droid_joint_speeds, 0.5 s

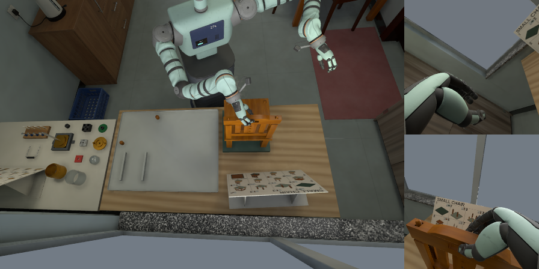R joints 75 13 -21 79 58 -107 114, 635 16 1180, 22 58 -79, 92 -40 -4, 19, tips 12 23 104, 18 54 105, 3 55 105. L joints 51 101 -41 117 64 -66 79, 521 440 1163, 38 24 -90, -90 -16 -42, 23, tips 13 -22 105, 17 -57 105, 4 -57 105. Torso joints 293. Base. Camera 979 -224 2007, -39 1 -92, 32 94 -12

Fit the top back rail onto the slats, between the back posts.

[0.00, 0.00, 0.00, 0.00, 0.00, 0.00, 0.00, 0.59, 0.002, -0.021, 0.001, 0.002, 0.022, 0.000, 0.000, 0.020, 0.001, 0.00, 0.00, 0.00, 0.00, 0.00, 0.00, 0.00, 0.72, 0.000, 0.000, 0.000, 0.000, 0.000, 0.000, 0.000, 0.000, 0.000, 0.000, 0.000, 0.000, 0.000]
